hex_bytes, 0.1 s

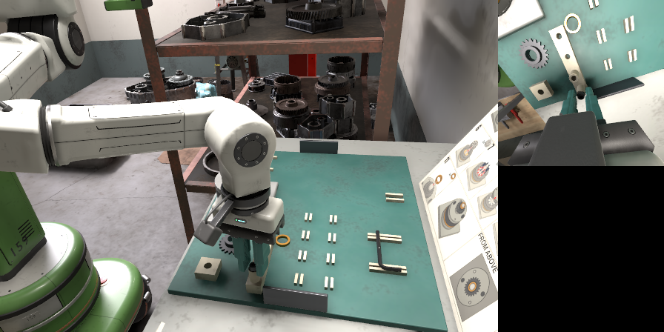R -29 436 421, 0 100 0, 92 0 -39, 20. Base. Camera 507, -4 52 85, 100 8 0

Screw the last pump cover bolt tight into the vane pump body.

8007FB802800800800FFF800800800
